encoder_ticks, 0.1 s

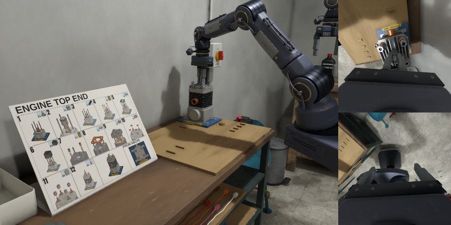R joints -14 5 20 99 -18 88 36, 340 -125 1209, 0 0 -100, 0 -100 0, 110. L joints 15 36 1 63 -21 77 97, 551 404 1070, 0 0 -100, 95 31 0, 15. Torso joints 573. Base. Camera -724 959 1298, 92 -28 -27, -29 -96 0
1888,2103,2273,3174,1842,3051,2462,110,2223,2456,2057,2759,1813,2926,3157,15,573,0,0,2048

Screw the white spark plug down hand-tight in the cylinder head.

1888,2104,2273,3173,1841,3052,2462,110,2259,2458,2123,2760,1775,2934,2824,0,573,0,0,2048
